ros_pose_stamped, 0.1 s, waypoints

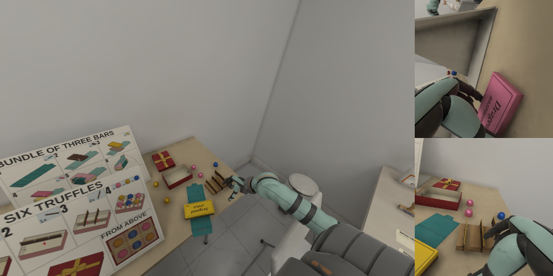R 369 -351 67, 18 47 -87, 94 -35 1, 47, tips 12 -2 105, 13 80 106, 5 36 62. L 523 461 12, 44 -6 -90, 12 99 -1, 44, tips 13 0 105, 13 -77 106, 5 -37 62. Base. Camera 118 -49 617, 67 -47 -58, -54 -84 5
right_pose: {position: {x: 0.3694, y: -0.3510, z: 0.0671}, orientation: {x: -0.792, y: -0.552, z: -0.215, w: 0.146}}
right_gripper: {position: 0.0472}
right_thumb: {thumb_x: 0.0124, thumb_y: -0.0017, thumb_z: 0.1047}
right_index: {index_x: 0.0128, index_y: 0.0798, index_z: 0.1055}
right_middle: {middle_x: 0.0052, middle_y: 0.0363, middle_z: 0.0620}
left_pose: {position: {x: 0.5231, y: 0.4613, z: 0.0120}, orientation: {x: 0.056, y: 0.973, z: -0.016, w: 0.225}}
left_gripper: {position: 0.0444}
left_thumb: {thumb_x: 0.0128, thumb_y: 0.0002, thumb_z: 0.1054}
left_index: {index_x: 0.0131, index_y: -0.0766, index_z: 0.1060}
left_middle: {middle_x: 0.0053, middle_y: -0.0370, middle_z: 0.0617}
base: {forward: 0.0000, left: 0.0000, turn_left: 0.000}

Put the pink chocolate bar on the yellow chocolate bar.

right_pose: {position: {x: 0.3695, y: -0.3507, z: 0.0669}, orientation: {x: -0.792, y: -0.555, z: -0.208, w: 0.149}}
right_gripper: {position: 0.0480}
right_thumb: {thumb_x: 0.0124, thumb_y: -0.0022, thumb_z: 0.1046}
right_index: {index_x: 0.0127, index_y: 0.0806, index_z: 0.1055}
right_middle: {middle_x: 0.0052, middle_y: 0.0367, middle_z: 0.0619}
left_pose: {position: {x: 0.5244, y: 0.4609, z: 0.0095}, orientation: {x: 0.055, y: 0.973, z: -0.015, w: 0.222}}
left_gripper: {position: 0.0506}
left_thumb: {thumb_x: 0.0128, thumb_y: 0.0029, thumb_z: 0.1042}
left_index: {index_x: 0.0128, index_y: -0.0830, index_z: 0.1048}
left_middle: {middle_x: 0.0053, middle_y: -0.0370, middle_z: 0.0627}
